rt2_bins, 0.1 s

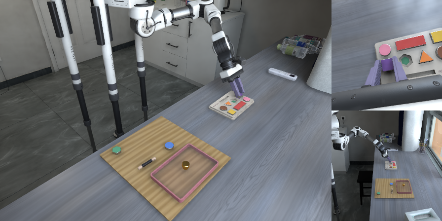R 778 -81 818, 55 -19 -82, -34 -94 -1, 27. Base. Camera 838 -1024 1362, -34 73 -59, 91 42 0

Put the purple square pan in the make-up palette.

0 128 128 127 128 128 128 204 128 128 128
